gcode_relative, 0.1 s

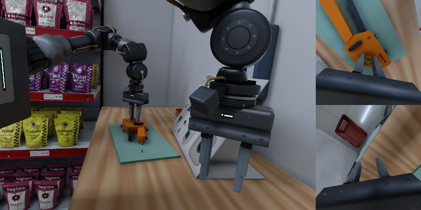R 619 -111 116, 0 0 -100, -86 51 0, 42. L 423 420 55, 0 0 -100, -86 51 0, 23. Base. Camera 503 -383 281, 2 98 -19, 100 -1 7

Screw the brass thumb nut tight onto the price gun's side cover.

T2 G91 G1 X0.0 Y0.0 Z0.0 A0.0 B0.0 C-1.6 S38.1
